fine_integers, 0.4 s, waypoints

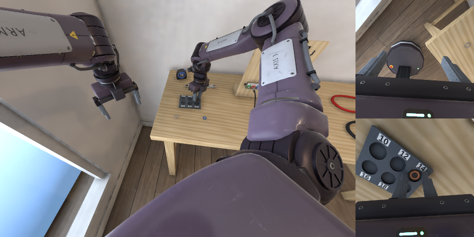R 510 -495 23, 0 0 -100, 0 -100 0, 27. L 504 -91 204, 0 0 -100, 0 -100 0, 110. Camera 116 -49 566, 49 -37 -79, -61 -80 0
50968,-49519,2332,-31397,22,54,2717,50389,-9072,20405,-31391,4,37,11000

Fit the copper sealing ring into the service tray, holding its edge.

50969,-49496,6122,-31410,26,41,2717,50389,-9068,20404,-31402,1,21,11000
